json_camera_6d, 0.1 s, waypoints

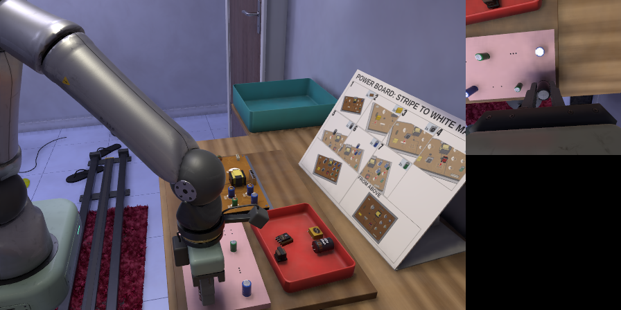R -44 224 628, 2 87 50, 21 48 -85, 25. Base. Camera 561, -1 -87 -49
{"arm": {"position": [-0.044, 0.224, 0.628], "rotation": [0.977, -0.122, 0.174, 0.212, 0.481, -0.851], "gripper": 0.025}, "base": [0.000, 0.000, 0.000]}

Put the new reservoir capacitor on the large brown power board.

{"arm": {"position": [-0.044, 0.214, 0.623], "rotation": [0.976, -0.116, 0.182, 0.216, 0.482, -0.849], "gripper": 0.023}, "base": [0.000, 0.000, 0.000]}
